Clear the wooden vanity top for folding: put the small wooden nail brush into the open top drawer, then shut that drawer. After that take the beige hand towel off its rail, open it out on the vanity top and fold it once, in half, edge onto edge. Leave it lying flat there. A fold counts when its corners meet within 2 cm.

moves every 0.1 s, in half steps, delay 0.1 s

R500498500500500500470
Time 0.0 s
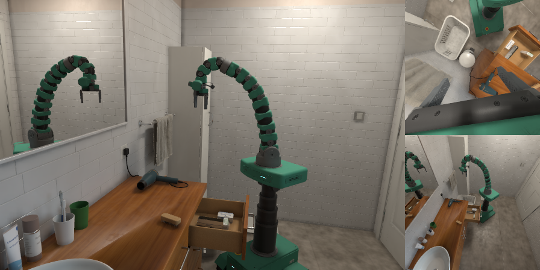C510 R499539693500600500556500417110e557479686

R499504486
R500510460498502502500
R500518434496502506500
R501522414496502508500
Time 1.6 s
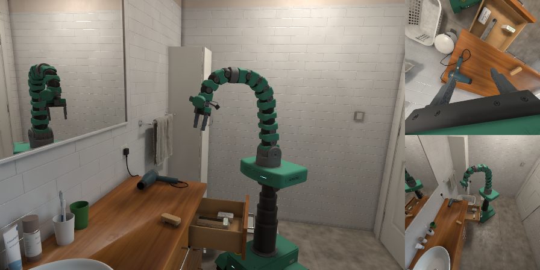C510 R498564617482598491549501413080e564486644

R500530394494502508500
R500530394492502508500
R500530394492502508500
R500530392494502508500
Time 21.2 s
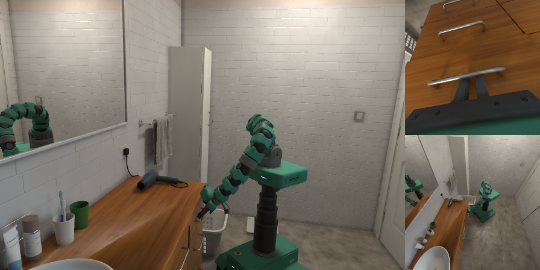C510 R498676587437577513480500402015e574577585

R502500498
R502502498
R502502498
hold
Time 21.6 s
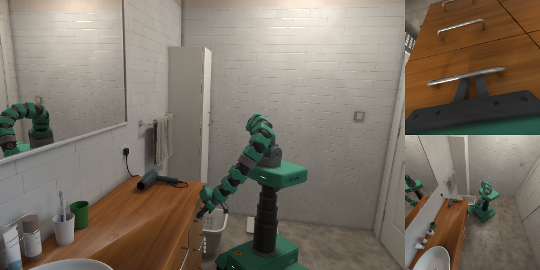C510 R498676587437577513480500402015e574577585

hold
R512480497500500500500
R526462495
R536448492e535450478
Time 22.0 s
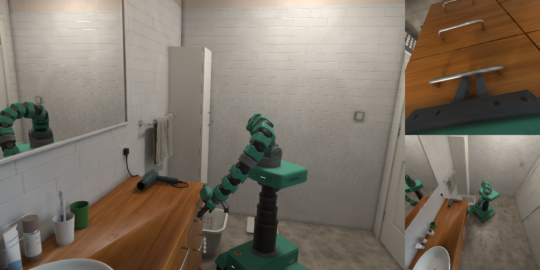C510 R499674587437577512481500402015e575575585

R536446496500500500535e529448480
R532444500
R524436505502500496500
R509424520501498490500
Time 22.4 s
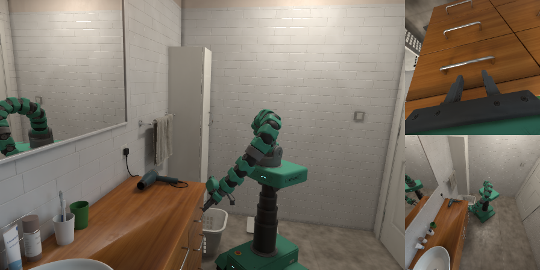C510 R507660586438578512481500402050e583560582

R498412534499494484500
R494408544497494482500
R495408546497494480500
R490406545499494482500e424380612
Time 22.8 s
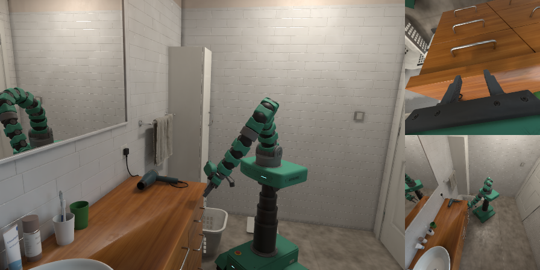C510 R507644594447584508485500401050e575540591

R487406551499494482500e429394624
R483410559499496484500e441410627
R479412563499498488500e453426625
R474420568502500492500
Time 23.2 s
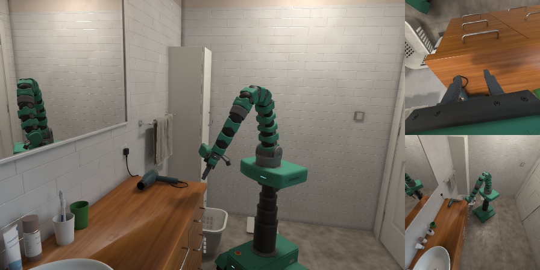C510 R505622606459591503491499400050e558513625

R468422572502500494500
R464430576
R460434580502502502500
R458438582502504506500
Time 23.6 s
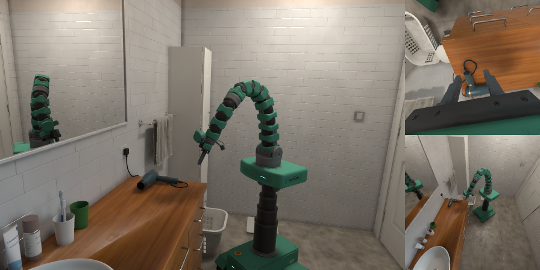C510 R498607621461592502491499400050e555504648

R457444586504504506500
R455446587504504506500e498484576
R453446587502504508500e500486574
R455446587502504508500e502488568
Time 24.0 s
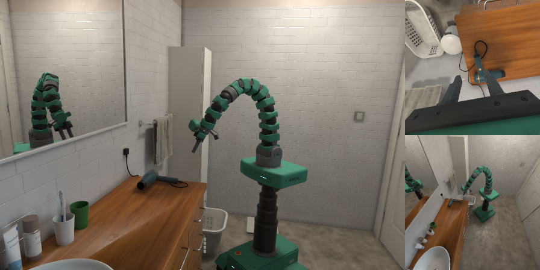C510 R488595639457590504489499401050e555500665

R455444587502506508500e503490564
R453444587502506508500e503492562
R455446587502504508500e501492558
R457448586504504508500e501494556
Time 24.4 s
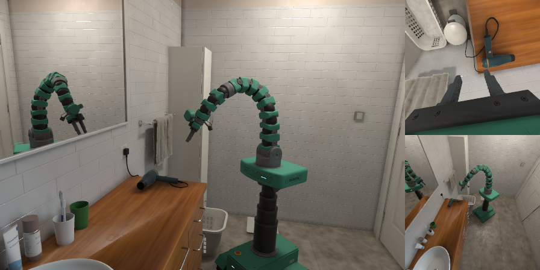C510 R479584657452588506487499401050e556498680

R457446586504504508500
R455444587502504508500
R455446585502504508500
R455444587502506508500
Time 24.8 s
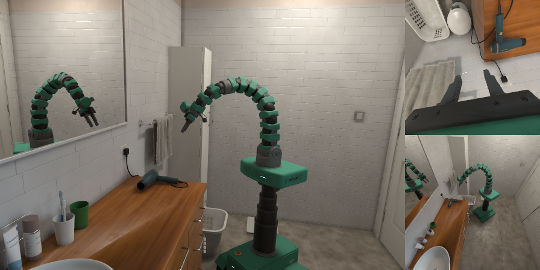C510 R469572675448585507485499401050e555498692

R457446586502506508500
R457444586505504510500
R457446584505504510500
R453448587503504510500
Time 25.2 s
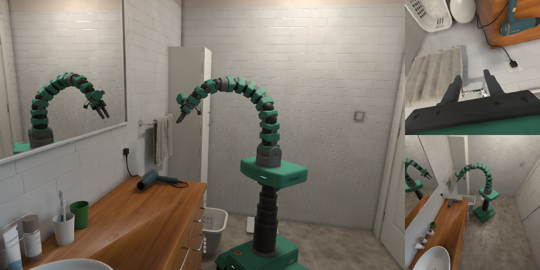C510 R459560693443582510483499402050e554498700

R451456587503504510500
R445466589505504516500
R441476587507504522500
R439496585507502526500e480540535
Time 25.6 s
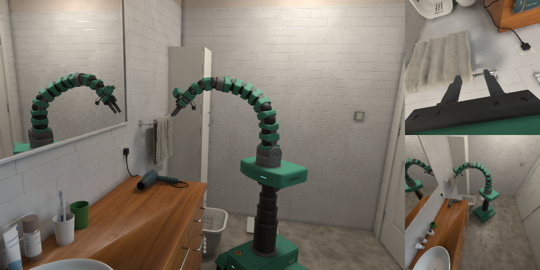C510 R447553712435575512481499402050e549501707

R436512576508502528500e480548537
R447516559507502526500
R464512542505502520500
R481504523
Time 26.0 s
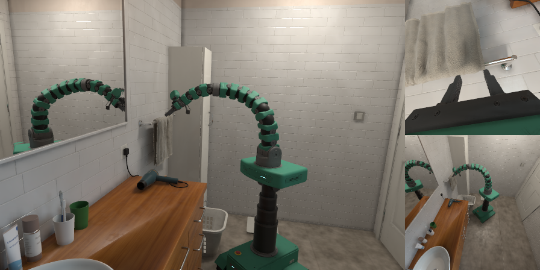C510 R436557724424563515481499402050e546510713

R495498510502500504500
hold
hold
hold
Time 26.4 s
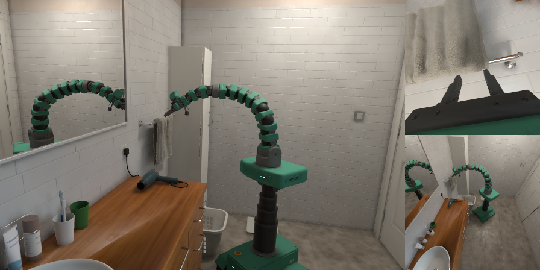C510 R435557725423562515481500402050e545510713

hold
R500498498
R500500498
R500500500
hold
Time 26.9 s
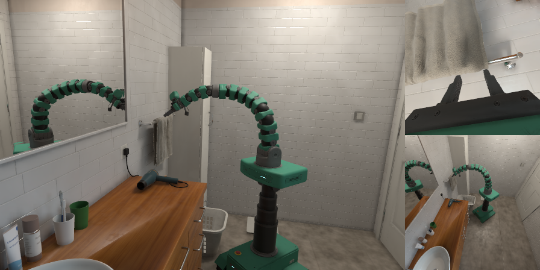C510 R435557725423562515481500402050e545510713

hold
R488504501
R478512501
R472518500
R472518500
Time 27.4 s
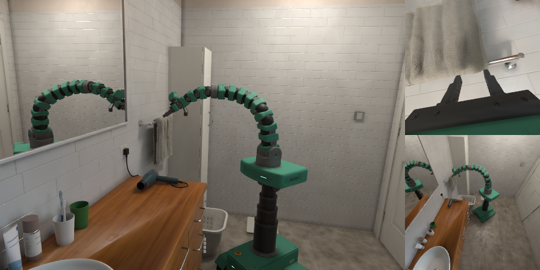C510 R432559725423562515481500402050e541513712

R472520500
R478514501
R490502503
hold
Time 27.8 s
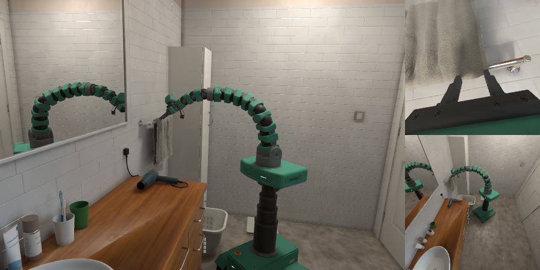C510 R426563725423562515481500402050e536516709

hold
hold
R500498500
R496502502
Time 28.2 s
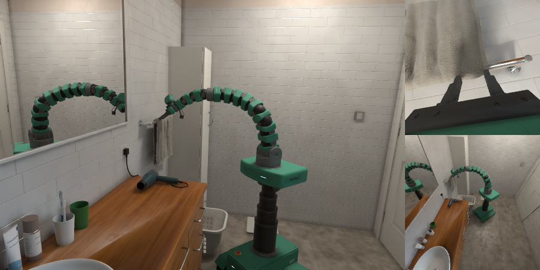C510 R426563725423562515481500402050e536516709

R492504502
R492506500
R492506500
R492506502
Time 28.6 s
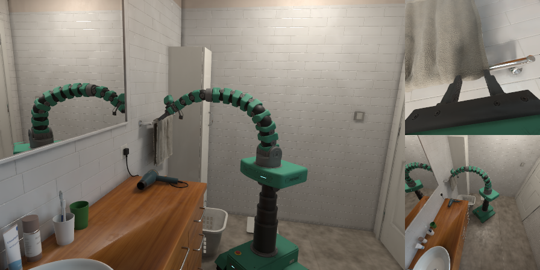C510 R424565726423562515481500402050e534517708

R492504502
R494502502
R492502502
R492502502
